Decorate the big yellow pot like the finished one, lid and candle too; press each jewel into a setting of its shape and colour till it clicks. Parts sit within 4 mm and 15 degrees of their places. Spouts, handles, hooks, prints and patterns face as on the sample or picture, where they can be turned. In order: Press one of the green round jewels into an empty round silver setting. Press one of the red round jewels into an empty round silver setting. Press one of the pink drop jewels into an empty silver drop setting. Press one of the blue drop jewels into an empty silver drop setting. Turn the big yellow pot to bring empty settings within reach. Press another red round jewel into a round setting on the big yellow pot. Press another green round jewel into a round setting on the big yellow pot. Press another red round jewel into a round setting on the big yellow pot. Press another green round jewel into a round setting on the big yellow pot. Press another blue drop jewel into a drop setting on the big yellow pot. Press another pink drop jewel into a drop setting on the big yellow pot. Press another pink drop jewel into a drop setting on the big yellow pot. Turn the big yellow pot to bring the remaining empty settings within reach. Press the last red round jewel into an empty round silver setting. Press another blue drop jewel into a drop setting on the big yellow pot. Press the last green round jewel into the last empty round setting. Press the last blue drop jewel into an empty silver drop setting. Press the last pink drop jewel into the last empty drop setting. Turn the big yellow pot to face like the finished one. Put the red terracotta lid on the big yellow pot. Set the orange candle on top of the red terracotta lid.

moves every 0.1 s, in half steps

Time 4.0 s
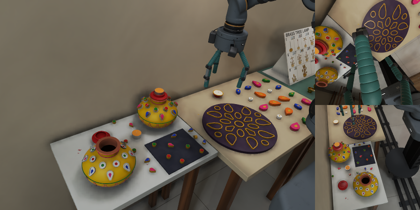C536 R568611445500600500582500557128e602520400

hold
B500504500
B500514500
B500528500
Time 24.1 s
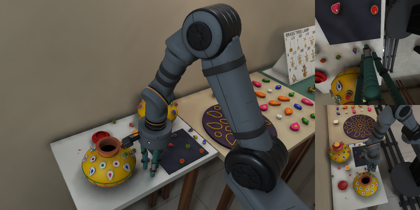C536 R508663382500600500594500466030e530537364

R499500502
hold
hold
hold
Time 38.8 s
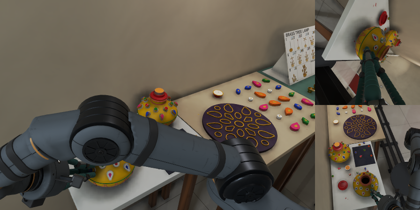C536 R462643361540567562444464575017e484566322

R495490491
R492488488
R492488488
R497492492
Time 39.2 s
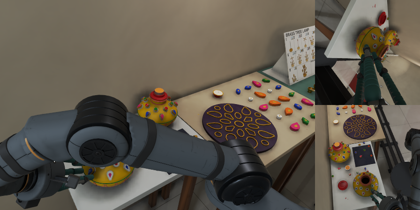C536 R461641359540568562444464575030e484565321

hold
R500500500
hold
R498498499500500500540
R497484497497502501540
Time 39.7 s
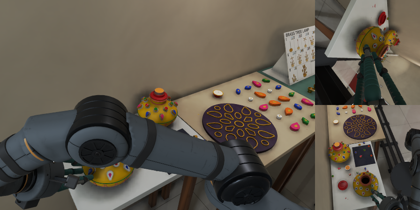C536 R460640359540568562444464575031e484565320

R498468495493504506540
R505466504486506514540
R514470519477508519540
R518476529474510522539
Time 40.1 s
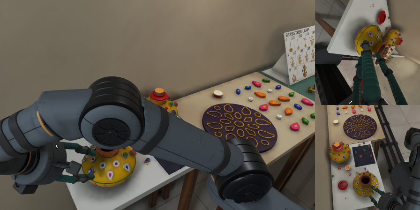C536 R461634360536577553450468580062e490557326

R518480531474510522500
R518482529474510522500
R518484529474510522500
R521484532471512523500e568476562
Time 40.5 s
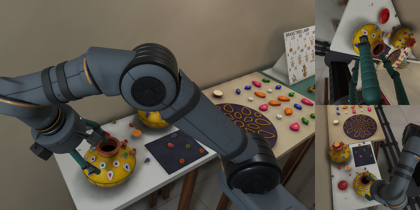C536 R465630366525590535461477589092e504548338

R520486530471512523500
R521486532473510524500
R522488531474510522500
R521492532474510522500
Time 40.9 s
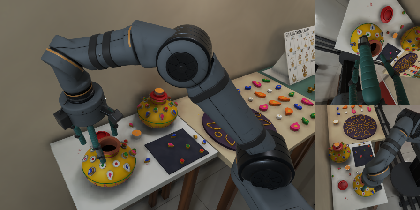C536 R470627373511598514471490595092e519544350

R521498532475510520500
R517510526483506515500
R512518518493504508500
R504516506
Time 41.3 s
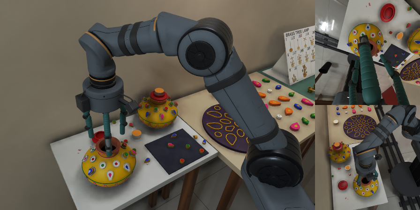C536 R474628378500600501477500597092e527543357

hold
R500500500500500500500
hold
R502502501
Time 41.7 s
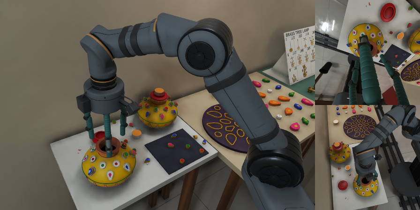C536 R474629378500600500477500597092e527543357

R499514502
R499524502
R500526500
R501520498
